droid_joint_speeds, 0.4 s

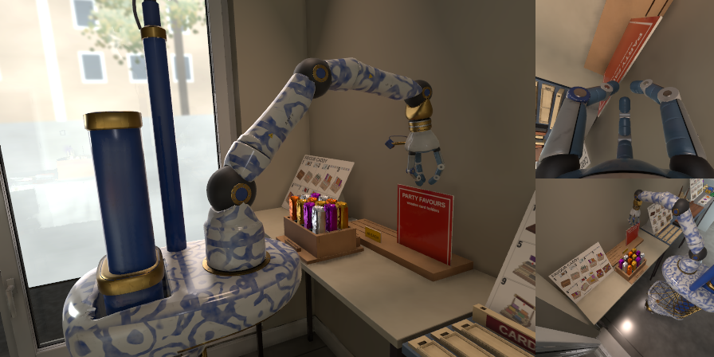R joints -8 37 -13 68 9 68 -5, 648 -1 254, 14 0 -99, 99 0 14, 20, tips 0 -18 147, 15 9 146, -16 9 147. Torso joints 539. Base. Camera -127 -691 449, 37 91 -18, 92 -38 -5

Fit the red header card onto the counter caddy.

[0.00, 0.01, 0.01, 0.09, 0.00, -0.09, 0.00, 0.86, 0.000, 0.000, 0.000, 0.000, 0.000, 0.000, 0.000, 0.000, 0.000, 0.000, 0.000, 0.000, 0.000]
